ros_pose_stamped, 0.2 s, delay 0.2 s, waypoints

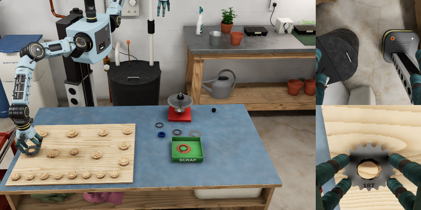R 56 -736 36, 0 0 -100, 94 34 0, 48, tips 19 -31 131, 19 33 131, -19 33 131, -19 -31 131. L 382 421 398, 0 0 -100, 0 -100 0, 112, tips 19 66 131, 19 -66 131, -19 -66 131, -19 66 131. Base. Camera 969 -1554 1031, -25 78 -57, 95 30 0
right_pose: {position: {x: 0.0560, y: -0.7361, z: 0.0363}, orientation: {x: -0.576, y: -0.818, z: 0.000, w: 0.000}}
right_gripper: {position: 0.0475}
right_thumb: {thumb_x: 0.0186, thumb_y: -0.0310, thumb_z: 0.1312}
right_index: {index_x: 0.0186, index_y: 0.0327, index_z: 0.1312}
right_middle: {middle_x: -0.0186, middle_y: 0.0331, middle_z: 0.1313}
right_ring: {ring_x: -0.0186, ring_y: -0.0312, ring_z: 0.1313}
left_pose: {position: {x: 0.3817, y: 0.4214, z: 0.3979}, orientation: {x: 1.000, y: 0.001, z: -0.001, w: 0.001}}
left_gripper: {position: 0.1117}
left_thumb: {thumb_x: 0.0186, thumb_y: 0.0661, thumb_z: 0.1311}
left_index: {index_x: 0.0186, index_y: -0.0661, index_z: 0.1310}
left_middle: {middle_x: -0.0186, middle_y: -0.0661, middle_z: 0.1310}
left_ring: {ring_x: -0.0186, ring_y: 0.0661, ring_z: 0.1310}
base: {forward: 0.0000, left: 0.0000, turn_left: 0.000}

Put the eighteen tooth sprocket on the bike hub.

right_pose: {position: {x: 0.0815, y: -0.7078, z: 0.0835}, orientation: {x: -0.576, y: -0.818, z: 0.000, w: 0.001}}
right_gripper: {position: 0.0330}
right_thumb: {thumb_x: 0.0184, thumb_y: -0.0212, thumb_z: 0.1295}
right_index: {index_x: 0.0186, index_y: 0.0177, index_z: 0.1282}
right_middle: {middle_x: -0.0186, middle_y: 0.0181, middle_z: 0.1283}
right_ring: {ring_x: -0.0186, ring_y: -0.0165, ring_z: 0.1284}
left_pose: {position: {x: 0.3822, y: 0.4207, z: 0.3981}, orientation: {x: 1.000, y: 0.001, z: -0.001, w: 0.001}}
base: {forward: 0.0004, left: 0.0001, turn_left: 0.000}
